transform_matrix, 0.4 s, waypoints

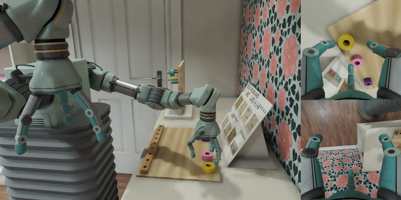R 304 -412 350, 0 0 -100, 57 82 0, 142, tips 0 -82 147, 71 41 147, -71 41 147. L 607 43 70, 0 1 -100, -99 -10 0, 87, tips 0 52 146, 45 -26 146, -45 -26 146. Base. Camera 565 -808 530, -19 95 -26, 98 19 -5
right matrix: -0.821 0.571 -0.002 0.304 0.571 0.821 0.003 -0.412 0.003 0.001 -1.000 0.350; gripper: 0.142; thumb: 0.000 -0.082 0.147; index: 0.071 0.041 0.147; middle: -0.071 0.041 0.147
left matrix: 0.102 -0.995 -0.004 0.607 -0.995 -0.102 0.009 0.043 -0.010 0.003 -1.000 0.070; gripper: 0.087; thumb: 0.000 0.052 0.146; index: 0.045 -0.026 0.146; middle: -0.045 -0.026 0.146
base: 0.000 0.000 0.000

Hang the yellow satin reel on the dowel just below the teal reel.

right matrix: -0.821 0.571 -0.002 0.304 0.571 0.821 0.003 -0.411 0.003 0.001 -1.000 0.350
left matrix: 0.053 -0.999 0.003 0.614 -0.999 -0.053 0.004 0.023 -0.004 -0.003 -1.000 0.055; gripper: 0.088
